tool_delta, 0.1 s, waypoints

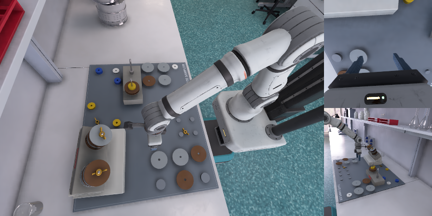R 20 611 172, -1 100 1, -12 -1 99, 89. Base. Camera 710, 9 89 45, 99 -10 0

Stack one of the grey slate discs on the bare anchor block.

R492472513501499500500 B500500500
